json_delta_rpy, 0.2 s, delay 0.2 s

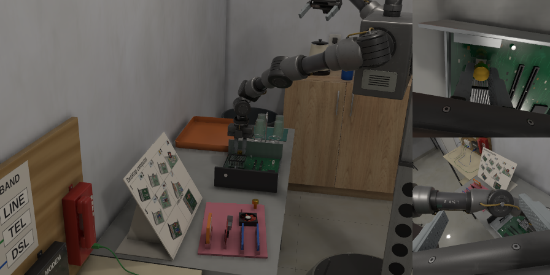R 332 24 668, 26 83 -50, 95 -30 -1, 110. L 606 63 60, 0 0 -100, -99 -14 0, 23. Base. Camera -127 1975 893, 40 -85 -35, -90 -43 1

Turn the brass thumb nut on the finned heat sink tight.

{"left": {"position": {"x": -0.3, "y": -0.2, "z": -0.1}, "rotation": {"roll": -0.1, "pitch": 0.3, "yaw": -24.3}, "grip": 0.00}}
